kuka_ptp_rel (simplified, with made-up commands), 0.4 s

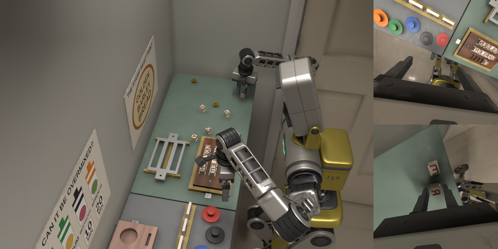R joints 103 108 -89 119 93 -104 118, 255 -475 28, 0 0 -100, -96 29 0, 35. L joints 155 50 -117 106 -45 104 -124, 325 229 242, 0 0 -100, 7 -100 0, 110. Torso joints 368. Base. Camera 345 1084 1382, 8 -70 -71, -99 -10 -2

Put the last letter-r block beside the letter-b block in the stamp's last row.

R: PTP_REL {A1 -0.20, A2 0.17, A3 -0.29, A4 0.15, A5 -0.17, A6 0.45, A7 -0.03}
R: GRIP(0.0)
